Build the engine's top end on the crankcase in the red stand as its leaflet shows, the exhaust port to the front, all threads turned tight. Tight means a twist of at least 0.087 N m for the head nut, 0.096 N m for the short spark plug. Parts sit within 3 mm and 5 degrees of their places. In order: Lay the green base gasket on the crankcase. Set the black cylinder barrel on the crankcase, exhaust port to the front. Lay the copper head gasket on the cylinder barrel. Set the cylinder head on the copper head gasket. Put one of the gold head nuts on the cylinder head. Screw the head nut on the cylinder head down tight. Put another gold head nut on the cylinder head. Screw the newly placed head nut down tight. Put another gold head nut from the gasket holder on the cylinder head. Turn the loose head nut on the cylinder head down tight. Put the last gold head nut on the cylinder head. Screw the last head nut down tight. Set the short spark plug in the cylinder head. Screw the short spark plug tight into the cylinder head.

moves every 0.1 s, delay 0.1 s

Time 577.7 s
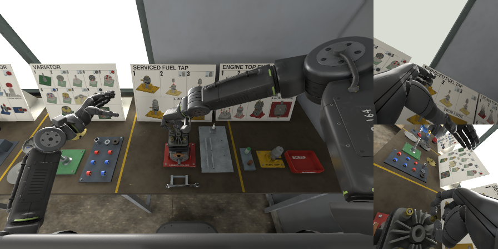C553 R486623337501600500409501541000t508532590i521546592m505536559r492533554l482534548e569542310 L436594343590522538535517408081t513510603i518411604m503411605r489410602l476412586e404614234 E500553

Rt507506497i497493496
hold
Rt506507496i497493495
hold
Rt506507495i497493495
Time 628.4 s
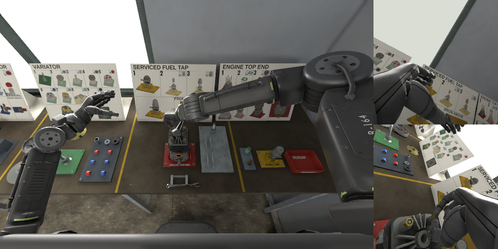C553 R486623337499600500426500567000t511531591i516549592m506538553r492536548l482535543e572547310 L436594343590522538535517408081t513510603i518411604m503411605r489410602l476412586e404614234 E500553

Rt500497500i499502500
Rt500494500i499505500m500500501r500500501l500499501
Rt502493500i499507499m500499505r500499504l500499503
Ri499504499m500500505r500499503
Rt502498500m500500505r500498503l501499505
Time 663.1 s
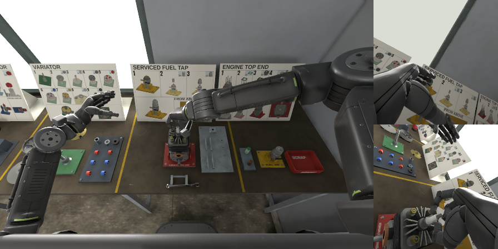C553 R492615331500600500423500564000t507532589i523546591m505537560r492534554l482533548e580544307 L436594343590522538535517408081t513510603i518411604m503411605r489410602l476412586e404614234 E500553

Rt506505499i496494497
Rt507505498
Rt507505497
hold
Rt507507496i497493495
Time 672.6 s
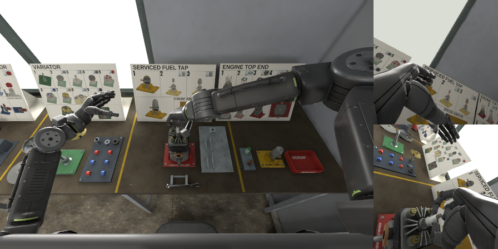C553 R492615331500600500423500564004t507527590i523550592m505537560r492534554l482533548e580544307 L436594343590522538535517408081t513510603i518411604m503411605r489410602l476412586e404614234 E500553

Rt506509498i495491497
Rt507509497i495491496
Rt507505498i497494497
hold
Rt507505497i496494496
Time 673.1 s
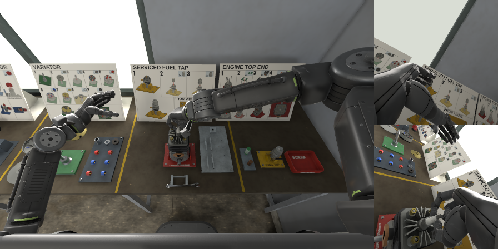C553 R492615331500600500423500564000t508532590i522545592m505537560r492534554l482533548e580544307 L436594343590522538535517408081t513510603i518411604m503411605r489410602l476412586e404614234 E500553

Rt508506497
hold
Rt507507496
Ri498492496
hold
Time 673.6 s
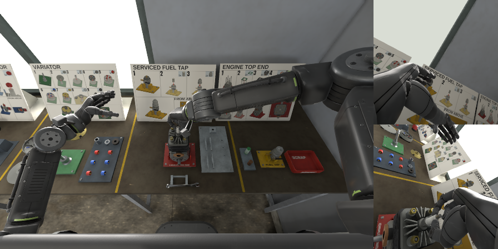C553 R492615331500600500423500564000t512530590i519547592m505537560r492534554l482533548e580544307 L436594343590522538535517408081t513510603i518411604m503411605r489410602l476412586e404614234 E500553

hold
Rt502497499i499502499
Rt502496499i500505499
Rt500497500
Rt496498500i503502500
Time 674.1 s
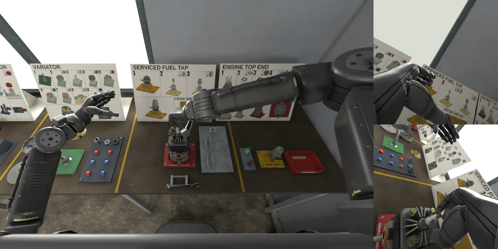C553 R492615331500600500423500564004t515527589i515551592m505537560r492534554l482533548e580544307 L436594343590522538535517408081t513510603i518411604m503411605r489410602l476412586e404614234 E500553

Rt492500500i507499500
Rt491502500i509497500
Rt493504500i505496500
Rt499506500i500494499
Rt505508498i496492497
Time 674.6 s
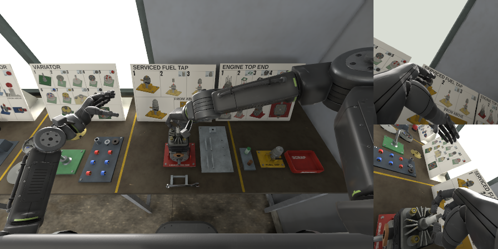C553 R492615331500600500423500564002t505529590i524549592m505537560r492534554l482533548e580544307 L436594343590522538535517408081t513510603i518411604m503411605r489410602l476412586e404614234 E500553

Rt507509497i495491496
Rt507505498i496493497
hold
hold
Rt507506497i496494496
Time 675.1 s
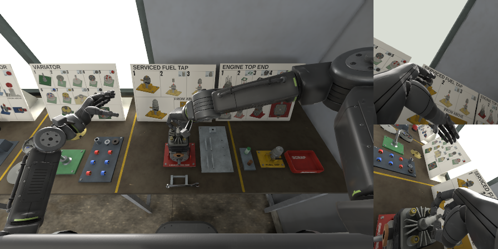C553 R492615331500600500423500564000t508532590i522546592m505537560r492534554l482533548e580544307 L436594343590522538535517408081t513510603i518411604m503411605r489410602l476412586e404614234 E500553

hold
Rt507507496
Rt507507496i497493496
hold
hold
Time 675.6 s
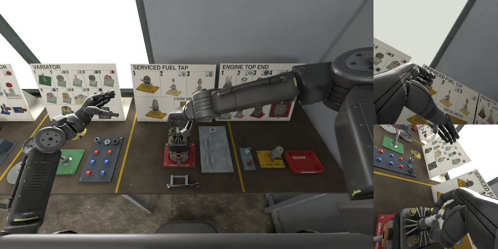C553 R492615331500600500423500564000t512530591i518548592m505537560r492534554l482533548e580544307 L436594343590522538535517408081t513510603i518411604m503411605r489410602l476412586e404614234 E500553

Rt501499499i499501499
Rt501497499i499504499
Rt501496499i500505499
Rt498497500i502503500
Rt494499500i506500500
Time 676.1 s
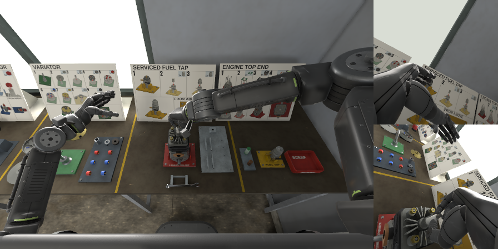C553 R492615331500600500423500564004t515527590i515551591m505537560r492534554l482533548e580544307 L436594343590522538535517408081t513510603i518411604m503411605r489410602l476412586e404614234 E500553

Rt490502500i508497500
Rt491503500i506496500
Rt496505500i502495500
Rt503507499i498493498
Rt507509498i495491497
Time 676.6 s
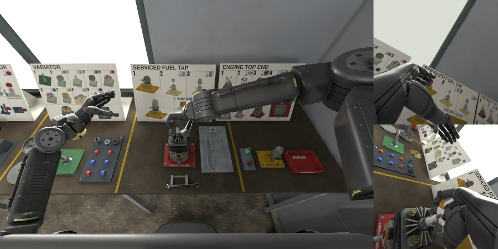C553 R492615331500600500423500564000t505530590i523548592m505537560r492534554l482533548e580544307 L436594343590522538535517408081t513510603i518411604m503411605r489410602l476412586e404614234 E500553

Rt508506498
hold
hold
Rt507506497i497493496
hold
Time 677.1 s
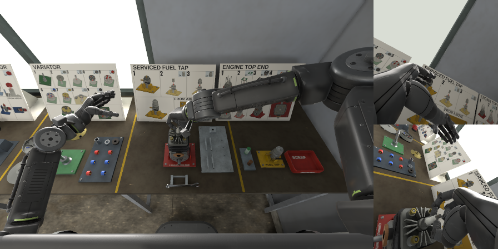C553 R492615331500600500423500564000t509531590i521546592m505537560r492534554l482533548e580544307 L436594343590522538535517408081t513510603i518411604m503411605r489410602l476412586e404614234 E500553

Rt507507496i497493495
Ri497493495
Rt507507495i497493495
hold
Rt503499500i497500500
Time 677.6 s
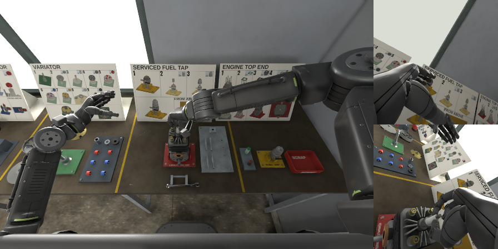C553 R492615331500600500423500564000t512530590i518548592m505537560r492534554l482533548e580544307 L436594343590522538535517408081t513510603i518411604m503411605r489410602l476412586e404614234 E500553

Rt502497500i498503500
Rt501496500i498505500
Rt500497499i501504499
Rt495499500i504501500
Rt492501500i508498500
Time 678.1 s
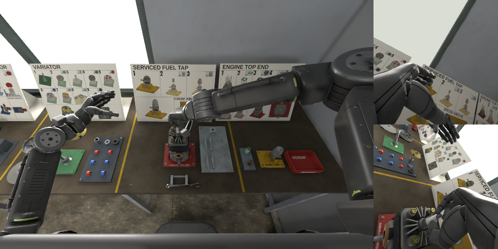C553 R492615331500600500423500564006t515526590i516552592m505537560r492534554l482533548e580544307 L436594343590522538535517408081t513510603i518411604m503411605r489410602l476412586e404614234 E500553

Rt491503500i508496500
Rt494504500i504496500
Rt500506499i499494498
Rt505508498i495491497
Rt507509497i495491496
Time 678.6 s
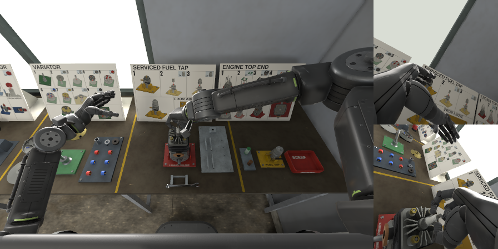C553 R492615331500600500423500564000t506530590i523547592m505537560r492534554l482533548e580544307 L436594343590522538535517408081t513510603i518411604m503411605r489410602l476412586e404614234 E500553

Rt506505498i496494497
Rt507505498
hold
Rt507506497
Rt507507496i498493496
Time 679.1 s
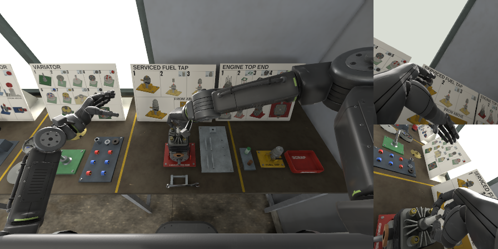C553 R492615331500600500423500564000t510531590i520547592m505537560r492534554l482533548e580544307 L436594343590522538535517408081t513510603i518411604m503411605r489410602l476412586e404614234 E500553

hold
Rt506508496i498493496
hold
hold
Rt502498499i497501499
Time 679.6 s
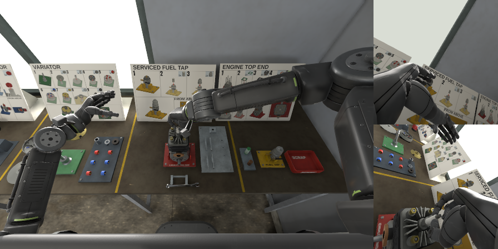C553 R492615331500600500423500564000t513530590i517548593m505537560r492534554l482533548e580544307 L436594343590522538535517408081t513510603i518411604m503411605r489410602l476412586e404614234 E500553

Rt502496499i497504499
Ri498505499
Rt498498500i503503500
Rt493500500i507500500
Rt490502500i508497500
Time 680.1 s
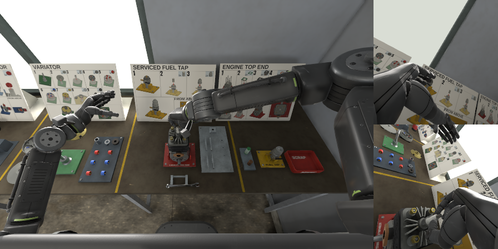C553 R492615331500600500423500564006t515526589i516552592m505537560r492534554l482533548e580544307 L436594343590522538535517408081t513510603i518411604m503411605r489410602l476412586e404614234 E500553

Rt492503500i505496500
Rt498505500i501494500
Rt504507499i497492498
Rt507509497i495491496
Rt507506499
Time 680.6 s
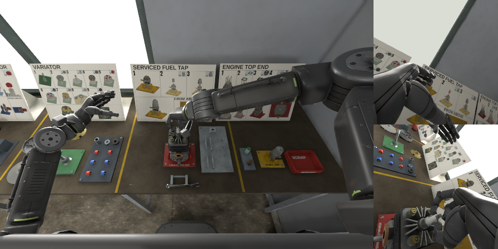C553 R492615331500600500423500564000t507532589i522545591m505537560r492534554l482533548e580544307 L436594343590522538535517408081t513510603i518411604m503411605r489410602l476412586e404614234 E500553

Rt506505498
Rt507505497
hold
Rt507506497i496493496
Rt507507496
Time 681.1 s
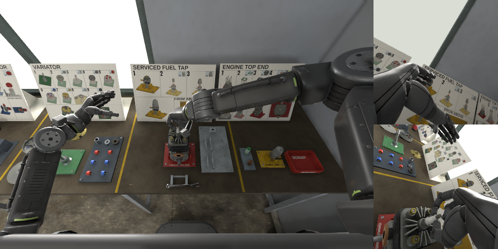C553 R492615331500600500423500564000t509531590i521546592m505537560r492534554l482533548e580544307 L436594343590522538535517408081t513510603i518411604m503411605r489410602l476412586e404614234 E500553

hold
Rt506508495i499492495
Rt505508496
Rt502499499i499501499
Rt501497499i500503499
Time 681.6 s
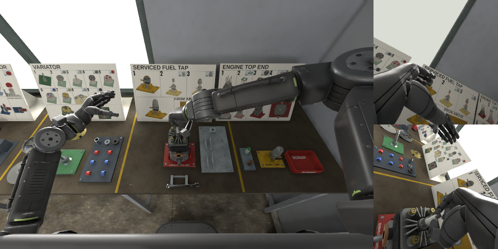C553 R492615331500600500423500564000t514530590i515548593m505537560r492534554l482533548e580544307 L436594343590522538535517408081t513510603i518411604m503411605r489410602l476412586e404614234 E500553

Rt501496500i499505500
Rt499497500i501503500
Rt494499500i505501500
Rt491501500i508498500
Rt491503500i508496500
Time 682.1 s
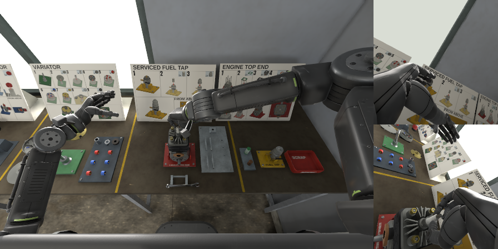C553 R492615331500600500423500564006t512526590i518552592m505537560r492534554l482533548e580544307 L436594343590522538535517408081t513510603i518411604m503411605r489410602l476412586e404614234 E500553

Rt496504500i504495500
Rt502507499i499493498
Rt506509498i495491496
Rt507509497i495491496
Rt506505498i496494497
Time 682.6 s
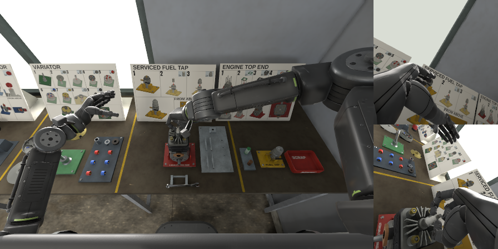C553 R492615331500600500423500564000t508532590i522545591m505537560r492534554l482533548e580544307 L436594343590522538535517408081t513510603i518411604m503411605r489410602l476412586e404614234 E500553

hold
Rt507505497
Ri496494496
Rt508506496
Ri496493495
